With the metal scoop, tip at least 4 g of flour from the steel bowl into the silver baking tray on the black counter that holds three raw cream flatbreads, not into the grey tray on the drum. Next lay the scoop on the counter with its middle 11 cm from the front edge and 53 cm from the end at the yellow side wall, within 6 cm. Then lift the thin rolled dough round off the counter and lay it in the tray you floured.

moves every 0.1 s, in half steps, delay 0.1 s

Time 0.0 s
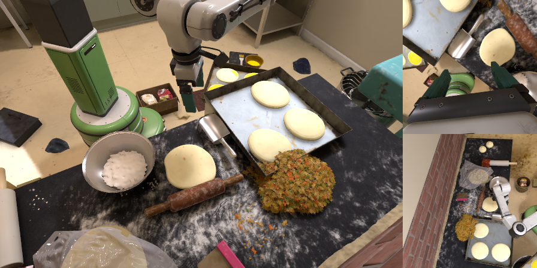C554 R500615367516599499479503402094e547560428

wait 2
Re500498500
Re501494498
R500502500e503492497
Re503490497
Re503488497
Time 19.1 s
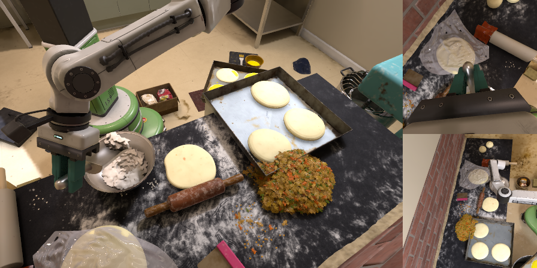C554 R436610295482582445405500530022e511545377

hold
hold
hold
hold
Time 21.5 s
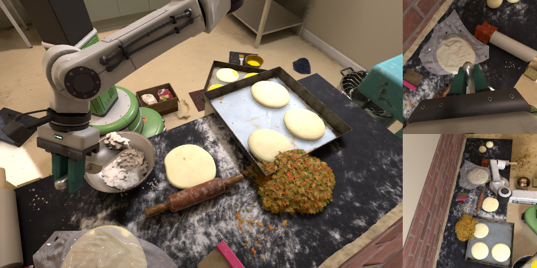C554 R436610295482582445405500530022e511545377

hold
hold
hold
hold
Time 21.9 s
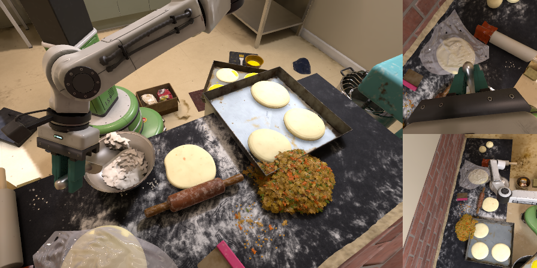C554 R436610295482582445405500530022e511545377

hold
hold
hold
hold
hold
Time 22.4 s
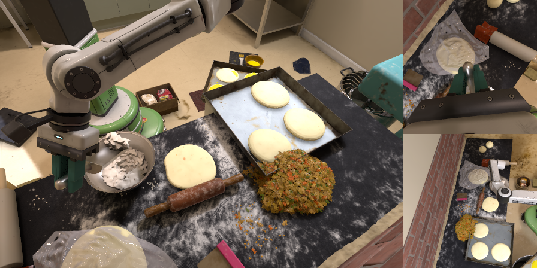C554 R436610295482582445405500530022e511545377

hold
hold
hold
hold
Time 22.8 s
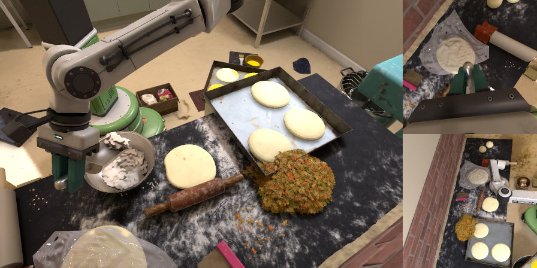C554 R436610295482582445405500530022e511545377

hold
hold
hold
hold
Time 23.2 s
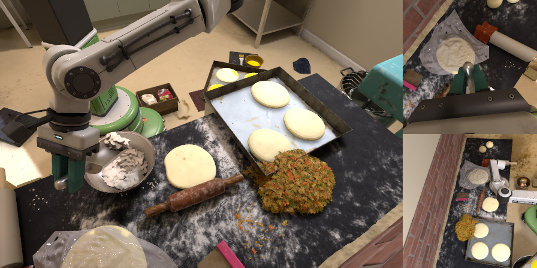C554 R436610295482582445405500530022e511545377

hold
hold
hold
hold
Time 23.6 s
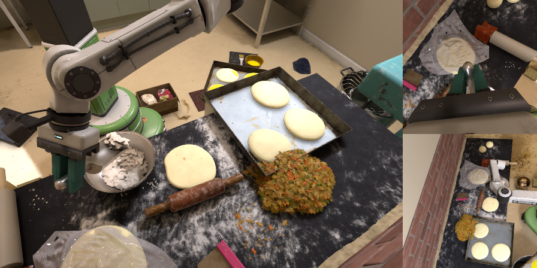C554 R436610295482582445405500530022e511545377

hold
hold
hold
hold
R527498502501496498500
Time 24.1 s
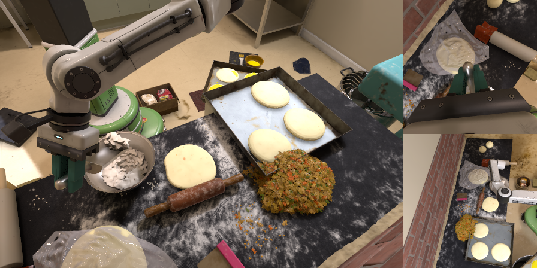C554 R436610295482582445405500530022e511545377

R557498500501490498500e527488520
R591498500503484500500e544490531
R609500500503478500500e550492539
R623500499503476500500e552496544
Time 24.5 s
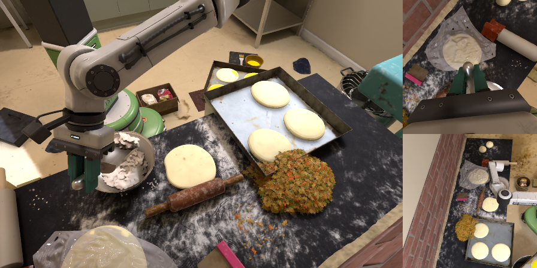C554 R450610295488582445402500522021e519543383

R628500500503474500500e551494548
R631496499503474500500e548494548
R629500501503474500500e544498547
R629500501503474500500e538500542
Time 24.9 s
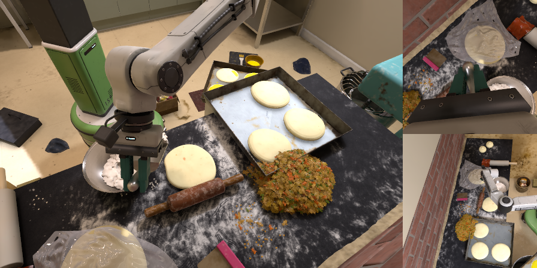C554 R477610295498583444400500503021e529543393

R630498504503474500500e537502544
R630498509501474498500e535502545
R631500515501474498500e533498545
R628500521501474498500e530494546
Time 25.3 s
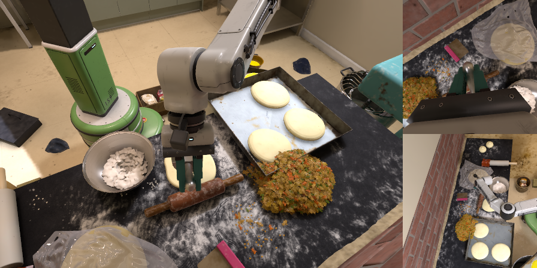C554 R505610297508584446401500484021e537543402

R626498527500474497500e528496544
R625498534500474497500e529496550
R623500543498474499500e529496553
R622500550497472497500e528496554
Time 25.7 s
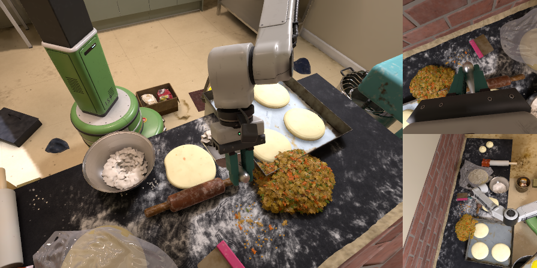C554 R532610303520583448406501466021e543543412

R619500555497472497500e527498559
R613500561498474496500e524498559
R610500568498474496500e521492559
R606500576495476496500e522494565
